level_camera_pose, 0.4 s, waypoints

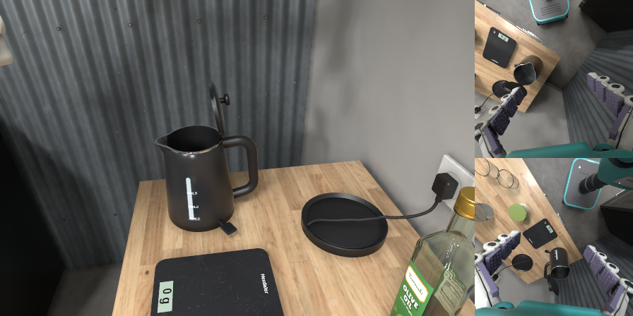R -218 64 263, 0 100 0, -79 0 61, 116. L -268 55 666, 0 100 0, -79 0 61, 116. Camera 531, -2 54 84, 100 3 0
R445516316500600500421500561116 L433514416500600500421500561116

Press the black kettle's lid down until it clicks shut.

R447517319500600500416500554107
